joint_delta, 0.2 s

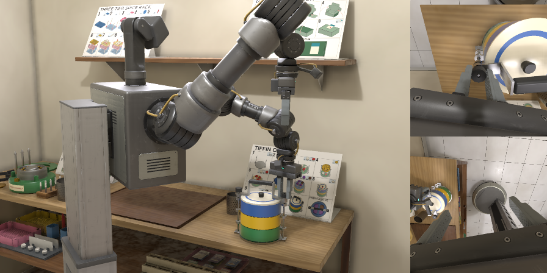R joints 151 35 -121 118 -74 46 -154, 413 -263 515, 0 0 -100, -64 -77 0, 110. L joints 96 -18 -130 46 -61 32 0, 612 -26 181, 0 0 -100, -34 94 0, 25. Torso joints 815. Camera -431 -1314 715, 47 86 -19, 88 -48 0

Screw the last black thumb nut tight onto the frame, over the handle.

R501499500498499502498500 L506500490507512508276475 T498
